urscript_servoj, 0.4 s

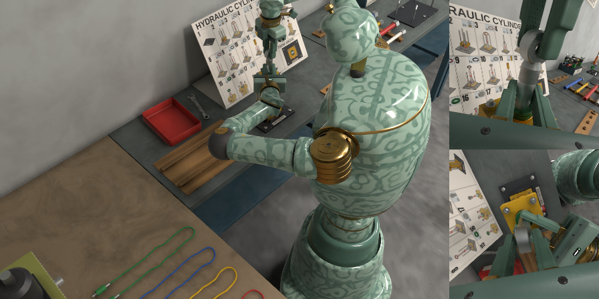R joints 122 55 -93 117 -112 123 -38, 407 -238 295, -1 -1 -100, -86 51 0, 25. L joints 87 4 -104 105 -16 -43 -63, 407 -240 229, 36 -93 -4, -93 -36 0, 22. Torso joints 310. Base. Camera -29 1064 1271, 30 -61 -73, -92 -40 -4
servoj([2.1291, 0.9535, -1.6151, 2.0495, -1.9616, 2.1448, -0.6590]) # right
rq_move(197) # right
servoj([1.5139, 0.0616, -1.8215, 1.8410, -0.2756, -0.7499, -1.0988]) # left
rq_move(205) # left
set_torso([0.310])
set_base([0.000, 0.000, 0.0000])

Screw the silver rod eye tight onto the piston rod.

servoj([2.1142, 0.9574, -1.5990, 2.0486, -1.9697, 2.1508, -0.5363]) # right
rq_move(253) # right
servoj([1.5158, 0.0607, -1.8218, 1.8386, -0.2715, -0.7497, -1.0992]) # left
rq_move(255) # left
set_base([0.000, 0.000, -0.0002])
